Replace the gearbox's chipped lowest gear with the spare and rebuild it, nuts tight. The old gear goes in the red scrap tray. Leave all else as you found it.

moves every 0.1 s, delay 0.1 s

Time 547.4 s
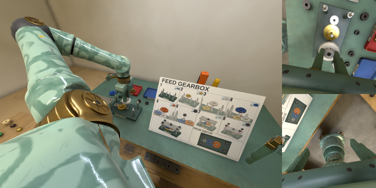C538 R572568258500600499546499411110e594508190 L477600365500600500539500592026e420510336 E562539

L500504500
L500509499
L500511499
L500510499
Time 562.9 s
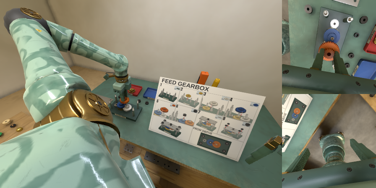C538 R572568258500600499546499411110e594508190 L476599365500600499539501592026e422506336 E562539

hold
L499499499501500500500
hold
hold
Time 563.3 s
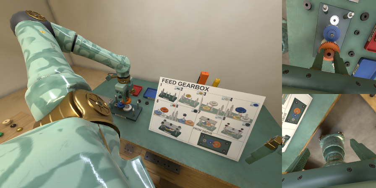C538 R572568258500600499546499411110e594508190 L477600365500600500539500592026e422506336 E562539

L500504500
L500509499
L500511499
L500510500
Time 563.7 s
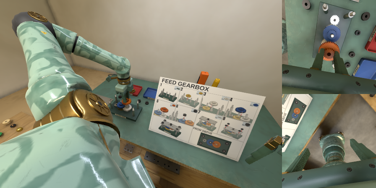C538 R572568258500600499546499411110e594508190 L477602365500600500539500592026e423507337 E562539

L500506500
hold
hold
L500505500e499506502
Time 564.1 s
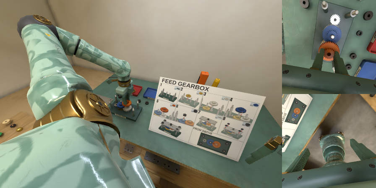C538 R572568258500600499546499411110e594508190 L477605365500600500539500592026e423509338 E562539

L500512500
L500513500
L499511500
L500506499
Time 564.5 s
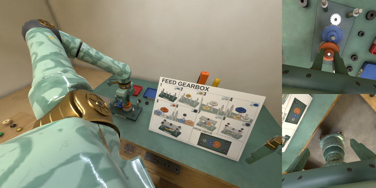C538 R572568258500600499546499411110e594508190 L477609365500600500539500592026e424511340 E562539

L500502500
hold
hold
L500501500500500500518
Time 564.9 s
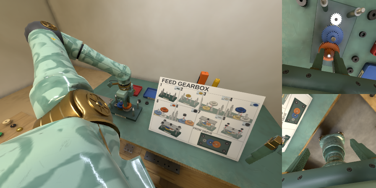C538 R572568258500600499546499411110e594508190 L477610365500600500539500592026e424512341 E562539

hold
hold
hold
L499492499
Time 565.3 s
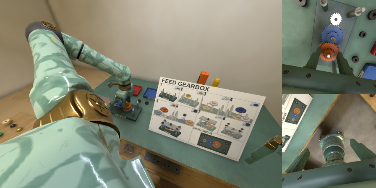C538 R572568258500600499546499411110e594508190 L477610365500600500539500592044e424512341 E562539

L499480499
L499476507500500500497
L497484520
L495499532
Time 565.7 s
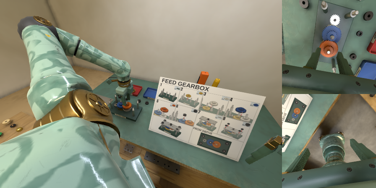C538 R572568258500600499546499411110e594508190 L477604366500600500539500592041e423509339 E562539

L494514538
L493523540500500500495
L493527540
L493526536
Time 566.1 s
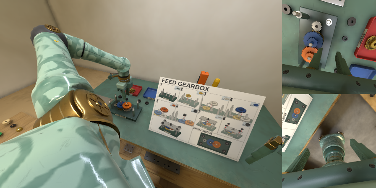C538 R572568258500600499546499411110e594508190 L475608382500600499539501592036e426516343 E562539

L494523530
L496515520
L498507508
L500501502501500500497
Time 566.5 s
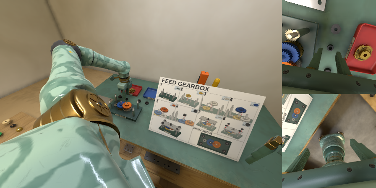C538 R572568258500600499546499411110e594508190 L473617394500600499539501592036e430527348 E562539

L500500500501500500497
hold
hold
hold
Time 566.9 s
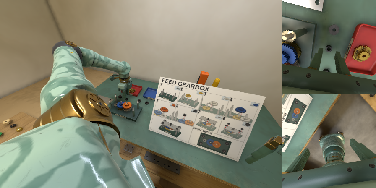C538 R572568258500600499546499411110e594508190 L473618395500600500539500592033e430527349 E562539

L500507499
L500515499
L500518499
L500516499
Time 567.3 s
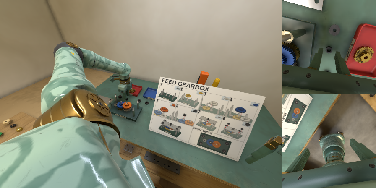C538 R572568258500600499546499411110e594508190 L473622395500600500539500592033e431530350 E562539

L500509500
hold
hold
L500499499500500500467
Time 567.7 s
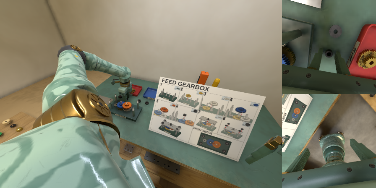C538 R572568258500600499546499411110e594508190 L473626395500600500539500592033e432531350 E562539

hold
hold
hold
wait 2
L500495500
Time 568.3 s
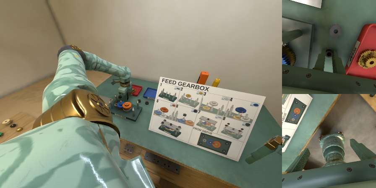C538 R572568258500600499546499411110e594508190 L473626395500600500539500592019e432531350 E562539

L500490499
L499482495
L497475489
L495471478
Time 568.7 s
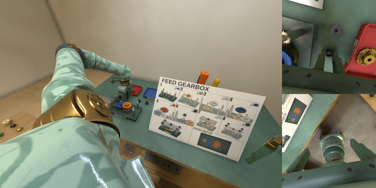C538 R572568258500600499546499411110e594508190 L473622394500600500539500592019e431528349 E562539

L493469467e483468481
L492470460
L491474459
L492479463
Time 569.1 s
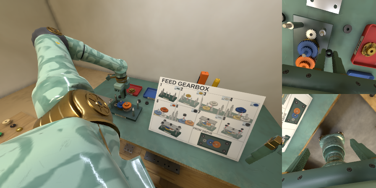C538 R572568258500600499546499411110e594508190 L470609382500600501539499592019e424514341 E562539

L494484470
L497491483
L499497494
hold
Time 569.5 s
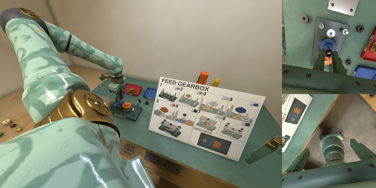C538 R572568258500600499546499411110e594508190 L468602369500600501539499592019e420505334 E562539

hold
L499504500
L499509500
L500512501
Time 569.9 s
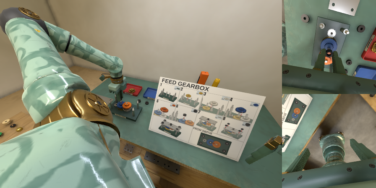C538 R572568258500600499546499411110e594508190 L467602369500600500539500592019e420505334 E562539

L500512500
L499512500
L499514500
L499509500
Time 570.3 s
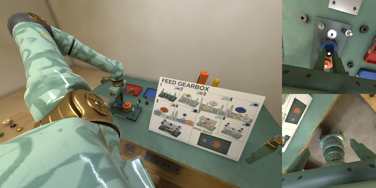C538 R572568258500600499546499411110e594508190 L467608369500600500539500592019e421508336 E562539

hold
hold
L499500500500500500515
hold
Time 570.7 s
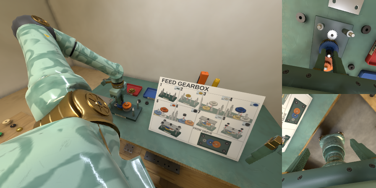C538 R572568258500600499546499411110e594508190 L467610369500600500539500592019e421509337 E562539

hold
hold
L500493500
L500481500
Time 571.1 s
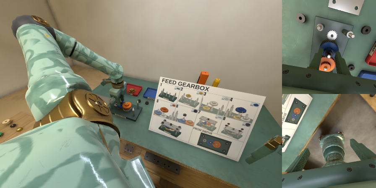C538 R572568258500600499546499411110e594508190 L467610369500600500539500592034e421509337 E562539

L493476503500493500500
L481480509500480500500
L470490515500469500500e495491490
L463501519500464500500
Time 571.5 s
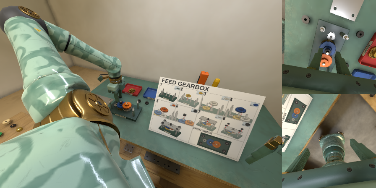C538 R572568258500600499546499411110e594508190 L464602371500600500526500597034e420503333 E562539

L460509520500463500503
L459513520500463500500
L459514520500463500500
L459515520500462500500
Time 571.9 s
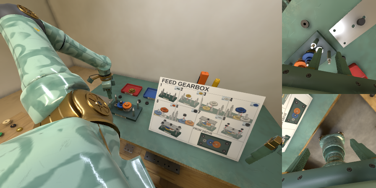C538 R572568258500600499546499411110e594508190 L447605380500600500471500596037e419503332 E562539

L460516520500463500500
L460516520501463501500
L464515519501466501500
L470512516501471500500e499519508
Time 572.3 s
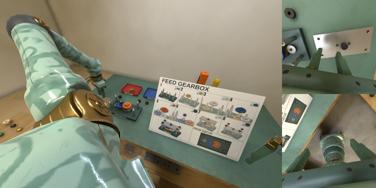C538 R572568258500600499546499411110e594508190 L430612389500600500424500565037e420509336 E562539

L479508510500480500500e496516503
L491503504
hold
L500499499501500501500
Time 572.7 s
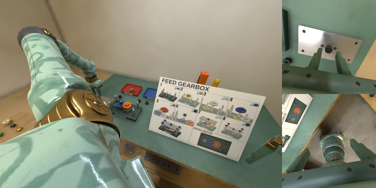C538 R572568258500600499546499411110e594508190 L421616395501600500408501539037e420515338 E562539

hold
hold
L500508500
L500515500
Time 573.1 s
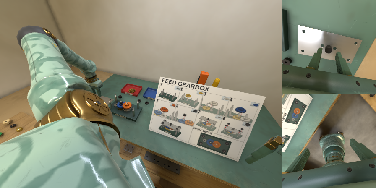C538 R572568258500600499546499411110e594508190 L421616394500600500408500538037e420515338 E562539

L500517500
L500515499
L501508499
hold
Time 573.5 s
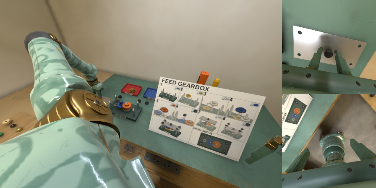C538 R572568258500600499546499411110e594508190 L421622394500600500408500538037e420519340 E562539

hold
L499499500500500500463
hold
hold
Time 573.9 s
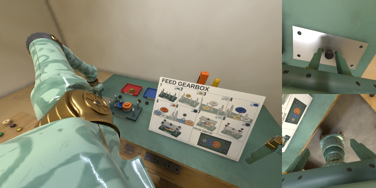C538 R572568258500600499546499411110e594508190 L421623394500600500408500538032e420519340 E562539

hold
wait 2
L500495500
L500489500
L501475499
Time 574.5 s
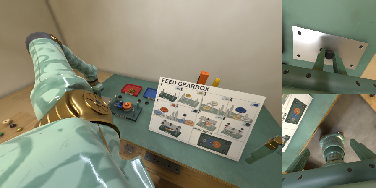C538 R572568258500600499546499411110e594508190 L421622394500600500408500538021e420519340 E562539

L504462497
L509452495
L517450493
L528456489
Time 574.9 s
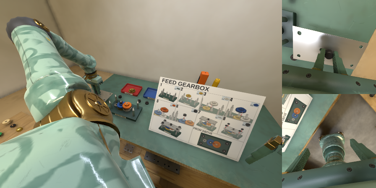C538 R572568258500600499546499411110e594508190 L424605393499600500408499539021e419509335 E562539

L538464485
L545475482
L548484480
L551493480
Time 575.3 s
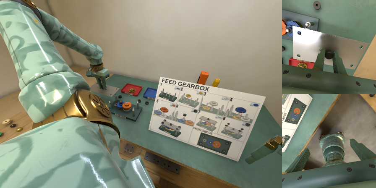C538 R572568258500600499546499411110e594508190 L440592386499600500408499539021e422496330 E562539

L551498480
L551502480
L550504480
L545506482e523494510
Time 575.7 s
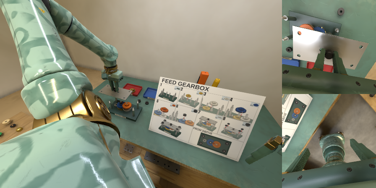C538 R572568258500600499546499411110e594508190 L462592378499600500408499539021e430490331 E562539

L536506485e520496509
L521503491e511498505
Le503500502
L500498499500500499500
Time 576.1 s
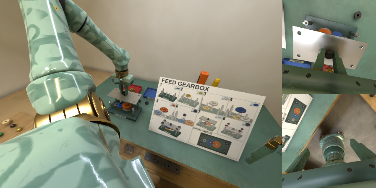C538 R572568258500600499546499411110e594508190 L475594372499600500408499539021e439489335 E562539

hold
L499499498
L498499494
L496500489
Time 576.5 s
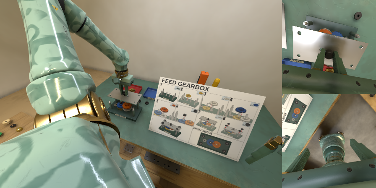C538 R572568258500600499546499411110e594508190 L474595371500600500408500539021e438488334 E562539

L495503487
L495507488
L498508493
L499508497
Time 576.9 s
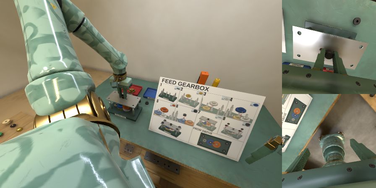C538 R572568258500600499546499411110e594508190 L473598367500600500408500538021e438488334 E562539

L500509499
L500510499
L500510500
L500510500
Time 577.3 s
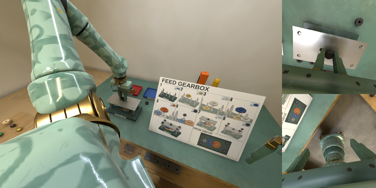C538 R572568258500600499546499411110e594508190 L473602367500600500408500539021e439490336 E562539

L499506499
hold
hold
L500500499500501500517
hold
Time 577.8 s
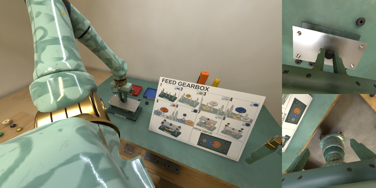C538 R572568258500600499546499411110e594508190 L472604367500600500408500538021e440491337 E562539

L500500499500500500500
hold
L499492500
L499480500
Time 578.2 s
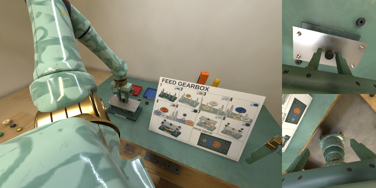C538 R572568258500600499546499411110e594508190 L473604367500600500408500539038e440491338 E562539

L494475497500504500500
L483480491500512500500
L472492487500518500500
L465506483500521500500
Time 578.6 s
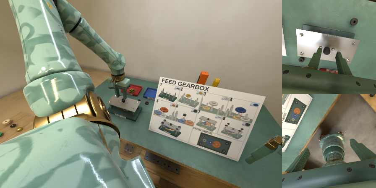C538 R572568258500600499546499411110e594508190 L469596365500600500411500546038e435487331 E562539

L463517482500522500500
L464523483499522501500
L466526484499522501500
L469530485500523500500
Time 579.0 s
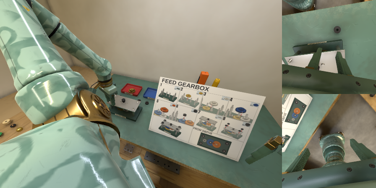C538 R572568258500600499546499411110e594508190 L454602358500600500431500572038e424490325 E562539

L475531488500521500500
L484529492500517501500
L492522496500512501500
hold
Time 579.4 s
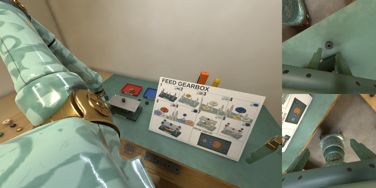C538 R572568258500600499546499411110e594508190 L443616353500600500458500591038e418499327 E562539

hold
L500499499
L500500500500500500500
L500500500
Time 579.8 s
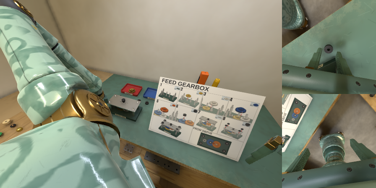C538 R572568258500600499546499411110e594508190 L442618353500600500461500592038e418499328 E562539

hold
L500503499
L500511499
L500517500
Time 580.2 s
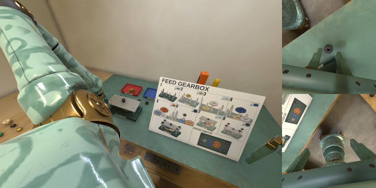C538 R572568258500600499546499411110e594508190 L442618353500600500461500592038e418500328 E562539

L500517500
L500512500
L500505499
hold
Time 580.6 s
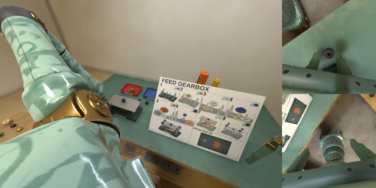C538 R572568258500600499546499411110e594508190 L443625353500600500461500592038e420504333 E562539

hold
L499499500500500500462
hold
hold
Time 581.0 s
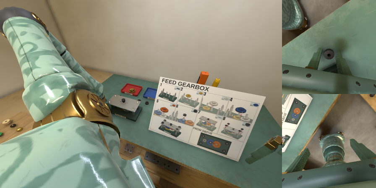C538 R572568258500600499546499411110e594508190 L442625353500600500461500592025e420504333 E562539

hold
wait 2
L500489499
L500478500500496500500
L500477500500477500500
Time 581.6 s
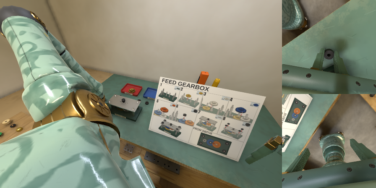C538 R572568258500600499546499411110e594508190 L442624353500600500461500592025e420503332 E562539

L500481500500456500500e506483492
L501483501500446500500e510483495
L501484502500445500500e513482497
L502484503500445500500
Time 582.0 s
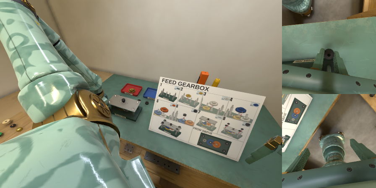C538 R572568258500600499546499411110e594508190 L443614353500600500413500549025e424493328 E562539

L502484505501445499500
L503485506501445499500
L504486507500445500500
L505487509500445500500
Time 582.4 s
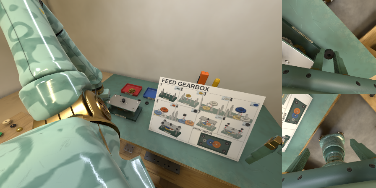C538 R572568258500600499546499411110e594508190 L444608355500600500402500478025e430487327 E562539

L505489510500445499500e513493501
L506490511500445499500e502497498
L506491512500445500500e497500498
L506493513501445500500e496502500
